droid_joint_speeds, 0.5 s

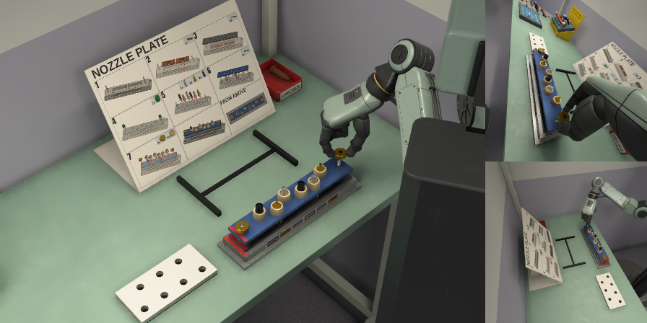R joints -19 14 102 39 -108 -72, 459 265 107, 0 0 -100, -28 96 0, 10, tips 20 37 148, 21 78 150, 8 54 76, -13 52 67. Torso joints 755. Base. Camera -728 100 1235, 68 22 -70, 30 -96 -2

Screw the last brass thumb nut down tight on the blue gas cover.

[0.00, -0.03, -0.07, -0.02, 0.08, -0.06, 1.00, 0.000, 0.000, 0.000, 0.000, 0.000, 0.000, 0.000, 0.000, 0.000, 0.000, 0.000, 0.000, 0.000, 0.000, 0.000, 0.000]
